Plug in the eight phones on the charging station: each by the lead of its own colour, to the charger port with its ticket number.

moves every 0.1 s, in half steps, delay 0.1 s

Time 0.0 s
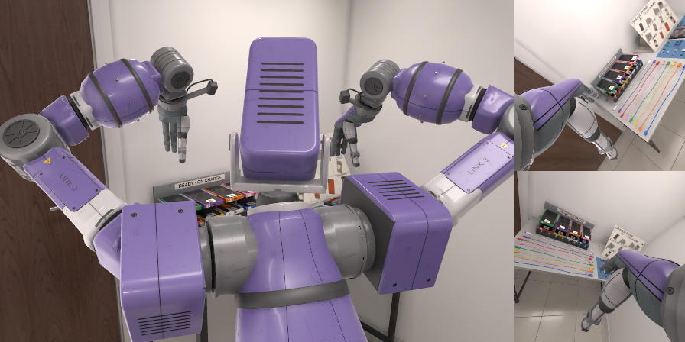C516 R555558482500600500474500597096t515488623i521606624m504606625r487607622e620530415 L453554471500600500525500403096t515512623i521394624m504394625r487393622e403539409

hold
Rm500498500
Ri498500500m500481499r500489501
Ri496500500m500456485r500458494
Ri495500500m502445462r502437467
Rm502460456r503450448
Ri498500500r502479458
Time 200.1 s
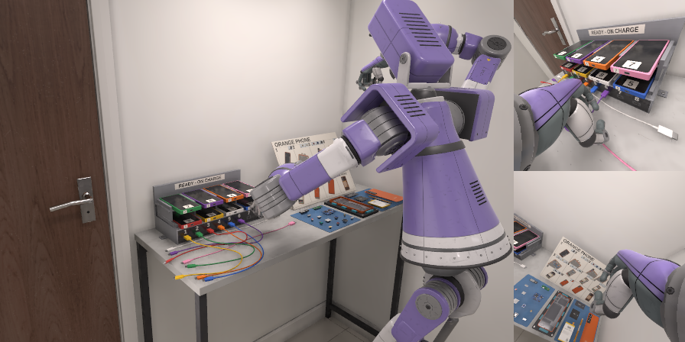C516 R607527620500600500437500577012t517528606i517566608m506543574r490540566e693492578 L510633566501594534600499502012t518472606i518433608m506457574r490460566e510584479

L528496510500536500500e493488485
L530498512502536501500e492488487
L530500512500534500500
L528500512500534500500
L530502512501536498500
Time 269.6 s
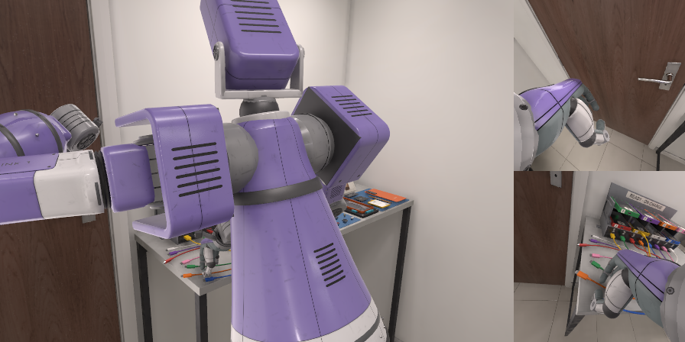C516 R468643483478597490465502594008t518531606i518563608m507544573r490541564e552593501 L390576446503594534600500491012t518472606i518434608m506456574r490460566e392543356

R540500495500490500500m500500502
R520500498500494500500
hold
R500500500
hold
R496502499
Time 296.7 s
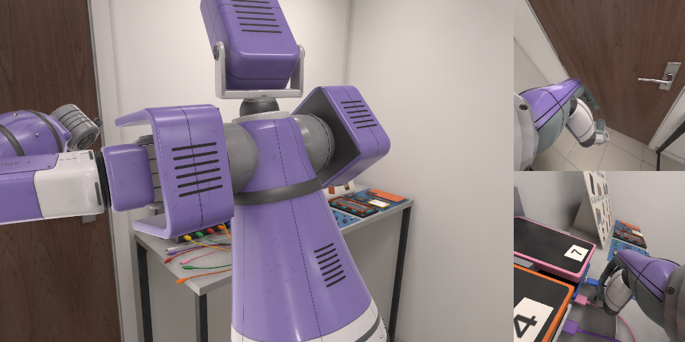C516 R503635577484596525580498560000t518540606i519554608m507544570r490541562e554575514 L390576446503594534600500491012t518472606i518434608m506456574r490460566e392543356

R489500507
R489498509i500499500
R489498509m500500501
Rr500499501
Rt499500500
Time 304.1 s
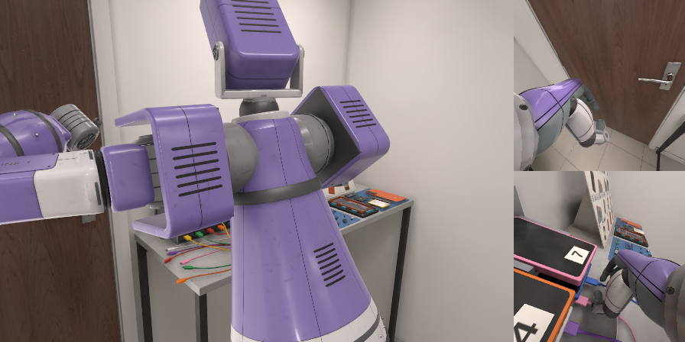C516 R503635578481596522580502560011t517529607i517568608m506544574r490540566e555575513 L390577446503594534600500491012t518472606i518434608m506456574r490460566e392543356

hold
R503496499
R505480491500498500500i500499500
R506464483500492500500
R504464470500480500500
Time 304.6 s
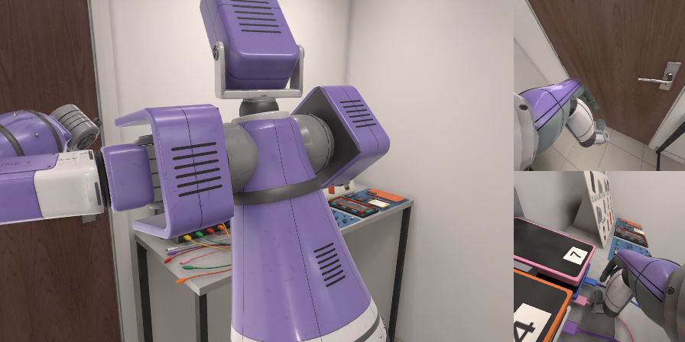C516 R503630576480596522578502562010t518530606i518565608m506544574r490540566e558573513 L390577446503594534600500491012t518472606i518434608m506456574r490460566e392543356

R501478456498470499500
R494488451498464499500e546476495
R485492450498464499500e538476494
R475492449498462499500
R463496447501462498500
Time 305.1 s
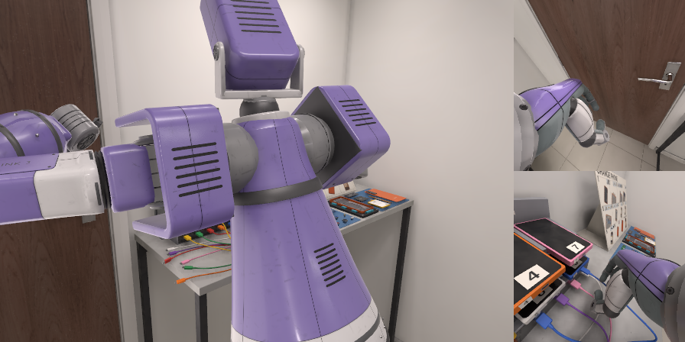C516 R501627564476596515558502582010t517530606i518565608m506544574r490540566e569568512 L390576446503594534600500491012t518472606i518434608m506456574r490460566e392543355

R451502447501462498500
R440504447498464499500
R435504448498464499500
R434504445500464500500
R434504447500464500500e475510506
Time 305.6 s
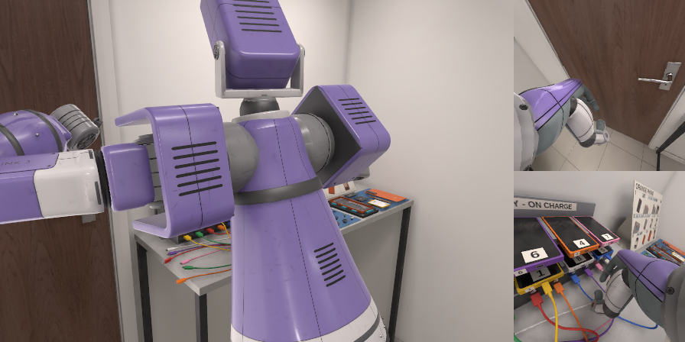C516 R484627548473596505522501597010t517530606i518565608m506544574r490540566e566571511 L390577446503594534600500491012t518472606i518434608m506456574r490460566e392543356

R432506445498462499500e470510507
R432504447500462500500e468514506
R434504445500464500500e467516503
R430506444500462500500e461516503
R432504447500464500500e459514503
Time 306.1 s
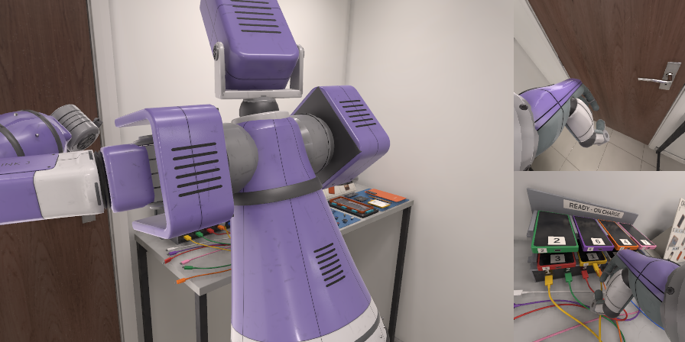C516 R467629534474596497491501600010t517530606i518565608m506544574r490540566e557575513 L390576446503594534600500491012t518472606i518434608m506456574r490460566e392543356

R434506445499464497500e457514502
R432504445501462498500e455512501
R432506445500462500500e453510501
R435510448500464500500
R440516452500464500500
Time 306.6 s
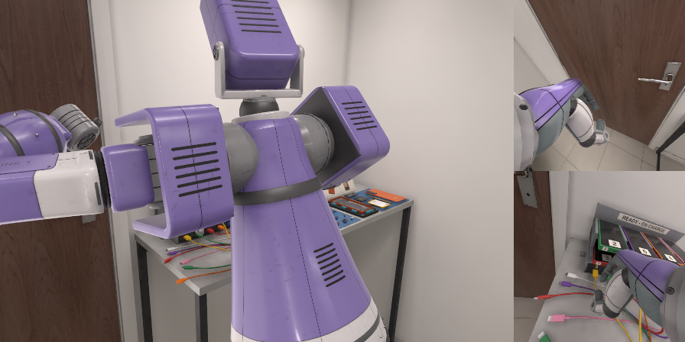C516 R449630519478597488457501590010t517530606i518565608m506544574r490540566e544578513 L390576446503594534600500491012t518472606i518434608m506456574r490460566e392544356

R445526458500464500500
R459540467498466499500
R470550477500468500500
R484544486500476500500
R490530492500484500500
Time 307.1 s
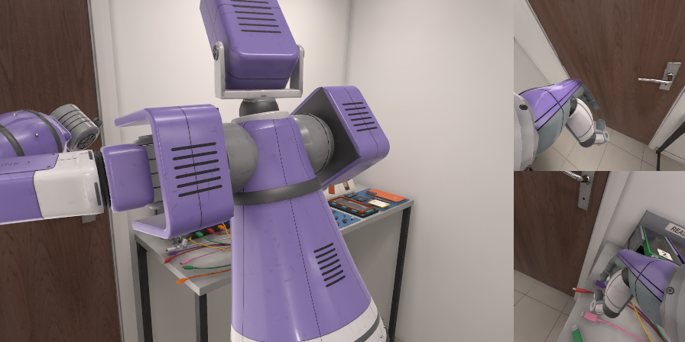C516 R438640510484597482431502572010t517530606i518565608m506544574r490540566e537582511 L390577446503594534600500491012t518472606i518434608m506456574r490460566e392544356

R495518496500492500500
hold
hold
hold
R496504494500494500500t500501500i500499500e494494504
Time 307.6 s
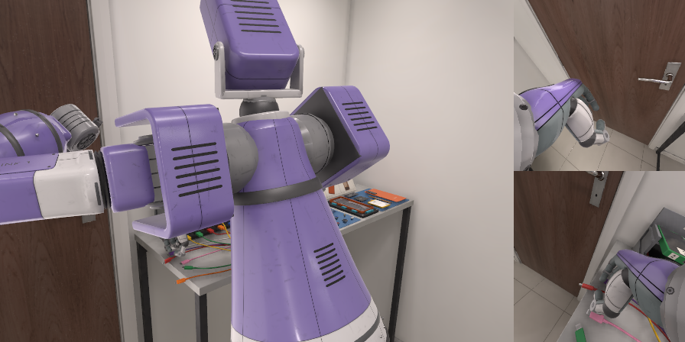C516 R437643509485597481427502569010t517530606i518565608m506544574r490540566e536583511 L390576446503594534600500491012t518472606i518434608m506456574r490460566e392543356

R489508488500486500500t500503499i500497499m500500499r500500499
R484512486500482500500t500501500i500499500m499500500r500501500
R486514487499484502500t500503499i500497499m500500499r500500499
R493518491t500499500i500499500m500500501r500500501
R498518495500496500500t500503499i500496499m500500499r500500499
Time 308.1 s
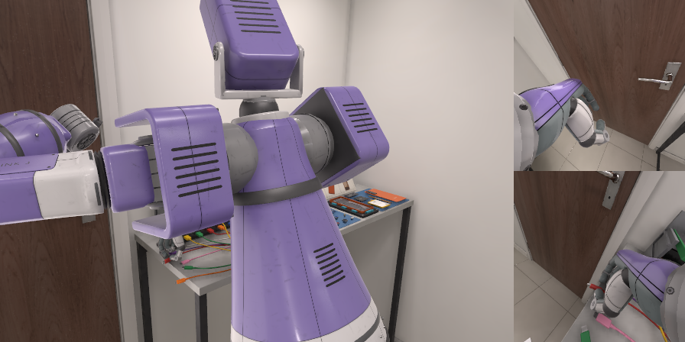C516 R434647506486597480420501559006t518532606i518562607m506544573r490540566e533582511 L390576446503594534600500491012t518472606i518434608m506456574r490460566e392544356

R499512497t500499501i500501501m500500501r500500501
Ri500501501
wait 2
Rt500502500i500497500
Rt500505500i500495500
hold
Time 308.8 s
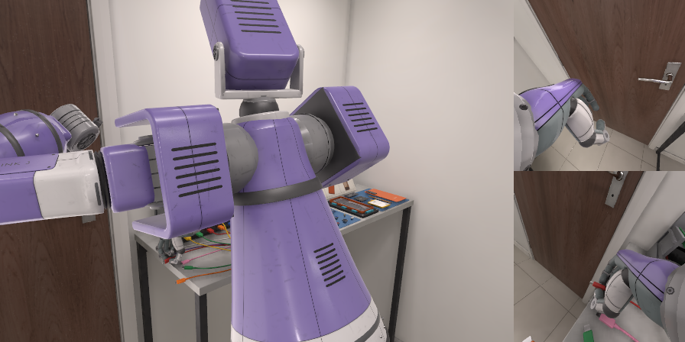C516 R433648506487597479419501559003t518534606i518560608m506543574r490540567e533583511 L390576446503594534600500491012t518472606i518434608m506456574r490460566e392544356

Ri501495500
Ri501495500
Rt500501500i501495500
Rt500498499i500499499r500500499
Rt500502497i500497497m500500498r500500497
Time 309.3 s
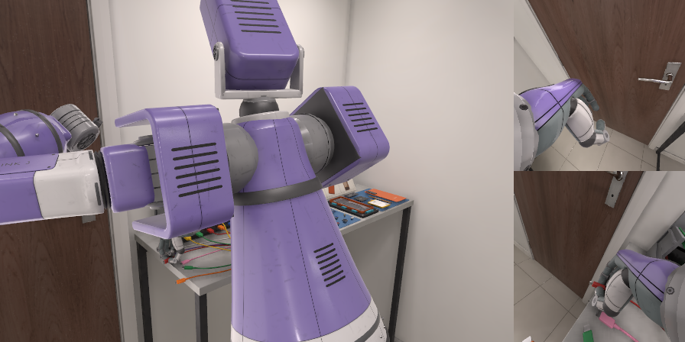C516 R433648506487597479419501559000t518536607i519555608m506544574r490540566e533583511 L390576446503594534600500491012t518472606i518434608m506456574r490460566e392544356

Rt501506496i501495496m500500497
Rm500500497r500500497
Rt501504499i501496498m500500497r500500497
Rt500502500i500497499m500500497r500500497
Rm500500497r500500497
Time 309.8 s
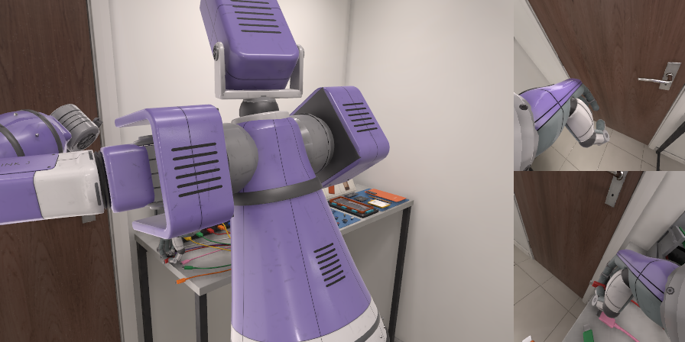C516 R433648506487597479419501559000t518537605i519555607m506544569r490540561e533583511 L390576446503594534600500491012t518472606i518434608m506456574r490460566e392544356

Rm500500497r500501497
Rm500500497
R500496500
R503476499500498500500
R507452492500494500500
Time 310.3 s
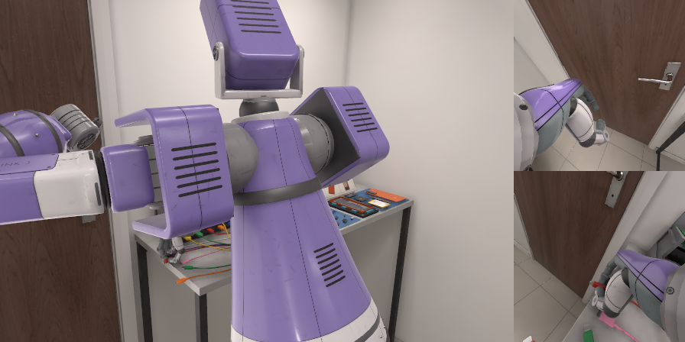C516 R434646506487597479419501558000t518536605i519555608m506544566r490541558e533582511 L390577446503594534600500491012t518472606i518434608m506456574r490460566e392544356

R519434475500486500500
R537434456500480500500e533462522
R553456438500478500500t501503499i501496498m500501499r500501499
R565480427500478500500t501504499
R569500422499478497500t501505498i501495497m500501498r500501498
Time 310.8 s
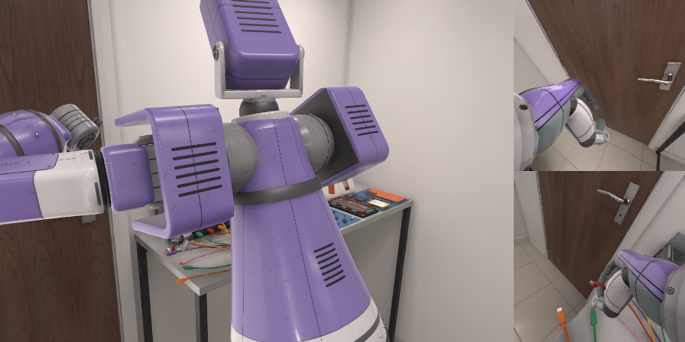C516 R445633493490597478410501544000t518537606i519554608m506545565r490542558e543576515 L390577446503594534600500491012t518472606i518434608m506456574r490460566e392544356

R569508424499478497500i501494497
R560524430498480499500t501506497
R555538434498484499500t501505498m500500499r500501499e532514486
R541548449500488500500i501495497e520518486
R526550462500490500500t500502499i500497498
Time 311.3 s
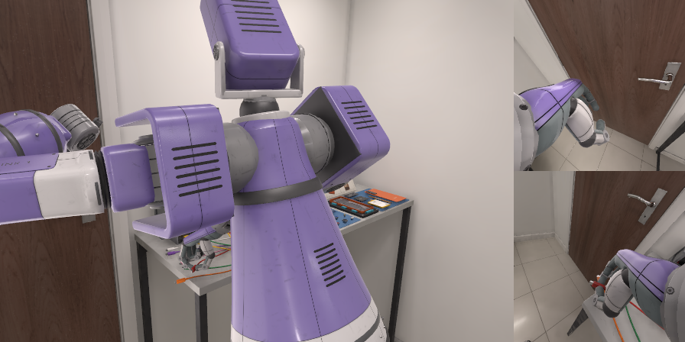C516 R460640474494597477404501528000t518537606i519554608m506545563r490543556e553579512 L390576446503594534600500491012t518472606i518434608m506456574r490460566e392543356

R513548475m500500501r500499501
R501534485
R498520493r500499502
hold
hold
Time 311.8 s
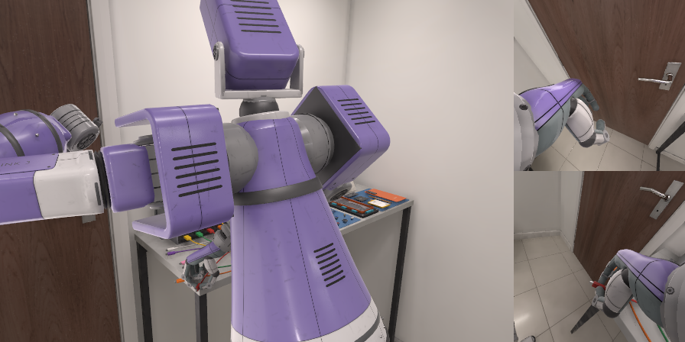C516 R462648470495597476404502526000t518536606i519554608m507545564r490542558e553583509 L390576446503594534600500491012t518472606i518434608m506456574r490460566e392543356

hold
R499500496
R499502491
R498502493
hold
hold
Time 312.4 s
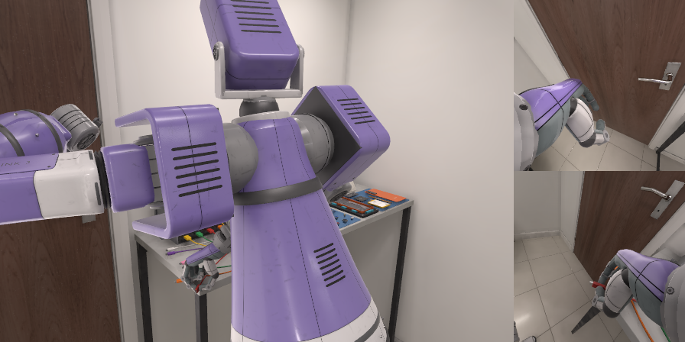C516 R461648469495597476404502526000t518536606i519554608m507545564r490542558e553584508 L390576446503594534600500491012t518472606i518434608m506456574r490460566e392544356

hold
Rt500502500m500500501
Rt500501500i500499500
Rt500499500i500501500m500500499
Rt500499500i500502500m500500499
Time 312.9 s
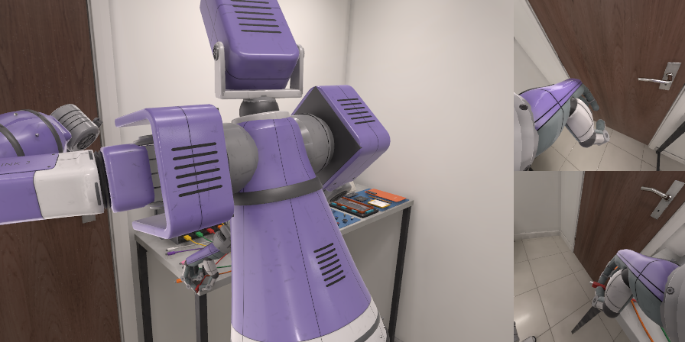C516 R461648469495597476404502526000t518535606i519555608m507545564r490542558e553584508 L390576446503594534600500491012t518472606i518434608m506456574r490460566e392544356

Rt500498500i500502500
Rt500497500i500502500
Rt500494500i499507500m500500502r500500501
Ri499507500m500499505r500499504
Rt500498501m500499507r500499505
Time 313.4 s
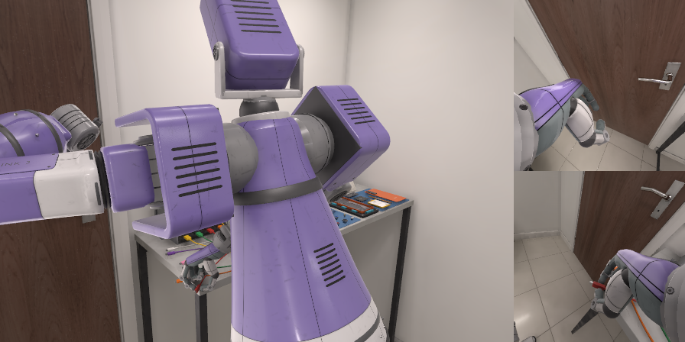C516 R461648469495597476404502526008t518530606i518562608m507544566r490542559e553584508 L390576446503594534600500491012t518472606i518434608m506456574r490460566e392544356

Rm500499507r500499505
Rm500500505r500499504
Rr500499503
R500498500501500503500m500500502
R500500500503500510500
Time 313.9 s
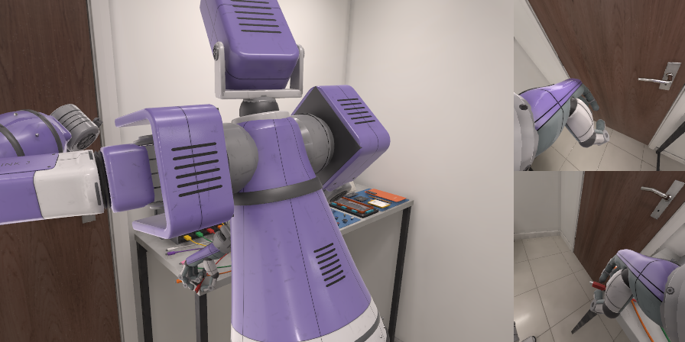C516 R461648469494597477404501526009t518530607i518564608m507544573r490540566e553584508 L390576446503594534600500491012t518472606i518434608m506456574r490460566e392544356

R500500500506500519500
R502502501509500529500
R502502501512500534500
R502502501511498536500
R502502501511498536500
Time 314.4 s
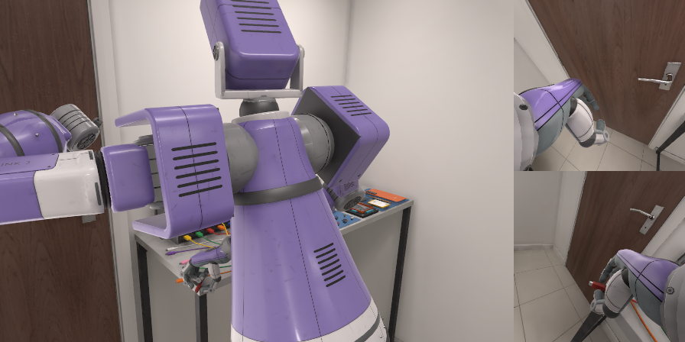C516 R460648470467593486408471524009t518530607i518564608m507543574r490540566e564589501 L390576446503594534600500491012t518472606i518434608m506456574r490460566e392544356

R502502501510500531500
R500502500510500527500
R501502498507500522500
R500502500506500515500
R500502500
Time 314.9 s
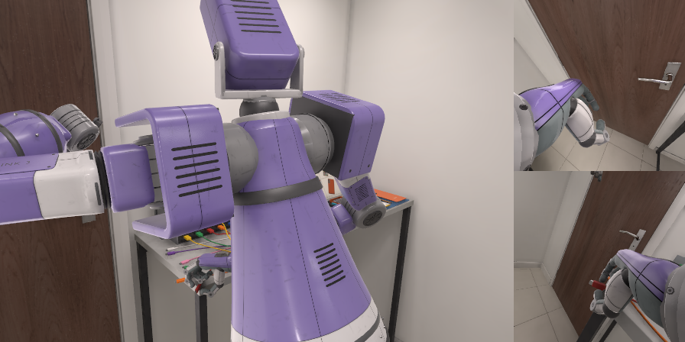C516 R460648470449586492415452521009t518530607i518564608m507543574r490540566e573596489 L390576446503594534600500491012t518472606i518434608m506456574r490460566e392544356

hold
hold
hold
R498498499502500513500e514514467
R496496499506500525500
R499498496508500526500
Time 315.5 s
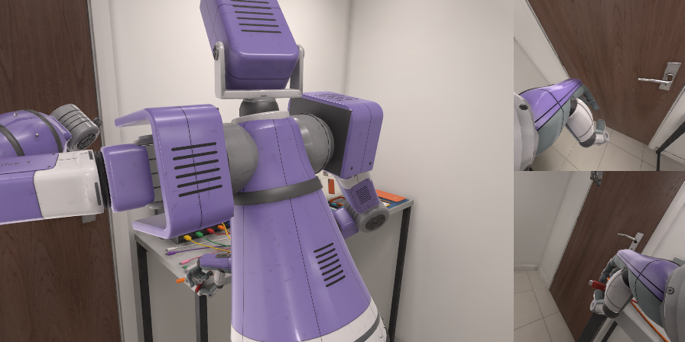C516 R459648470441581493420443520009t518530607i518564608m507543574r490540566e576599480 L390576446503594534600500491012t518472606i518434608m506456574r490460566e392543356

R497500497507500522500
R500504500506500519500
R503506503507500522500
R504506501511500529500
R502502501512500534500
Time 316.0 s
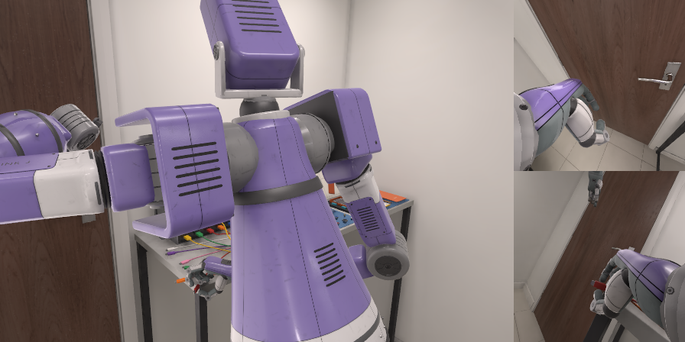C516 R459648470427569497432429515009t518530607i518564608m507543574r490540566e572611438 L390576446503594534600500491012t518472606i518434608m506456574r490460566e392543356

R500498500510500533500e453514446
R497498501509500530500e466510482
R499498502508502526500e477508500
R499498502505502517500
R500502500502500507500
